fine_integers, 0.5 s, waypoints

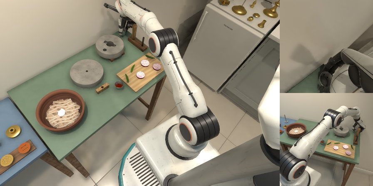R 894 -170 34, 3 14 -99, 58 -81 -10, 34, tips 21 36 176, 34 91 178, 9 91 178, -14 59 84, -30 57 76. Base. Camera 8 381 886, 39 -37 -84, -55 -83 11
89440,-17004,3393,-28748,-9069,-1148,3421,2067,3568,17634,3362,9097,17809,914,9141,17758,-1424,5944,8366,-3043,5734,7637,0,0,0

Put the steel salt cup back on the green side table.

89480,-17080,2593,-28760,-9066,-1177,3387,2068,3463,17645,3373,9211,17827,914,9245,17762,-1409,5896,8388,-2980,5727,7645,-13,12,0
